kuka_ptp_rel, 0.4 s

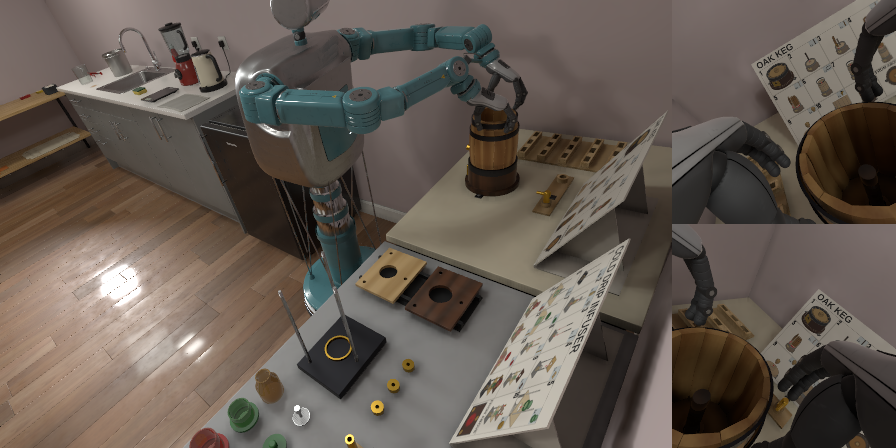R joints 88 -5 -83 60 53 -64 65, 599 120 1006, -3 20 -98, 99 14 0, 59, tips 16 11 124, 21 84 125, 4 84 125. L joints 77 55 -69 94 66 -59 41, 590 274 1006, -1 -21 -98, -100 3 0, 59, tips 15 -11 124, 21 -84 125, 4 -85 125. Torso joints 327. Base. Camera 881 -999 1575, -53 60 -60, 83 52 -21

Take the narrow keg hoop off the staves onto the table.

R: PTP_REL {A1 -0.05, A2 -2.57, A3 0.13, A4 -2.92, A5 -0.25, A6 0.29, A7 -0.29}
R: GRIP(58.1)
L: PTP_REL {A1 -0.03, A2 -1.43, A3 -0.16, A4 0.54, A5 -1.58, A6 -0.64, A7 2.06}
L: GRIP(58.3)
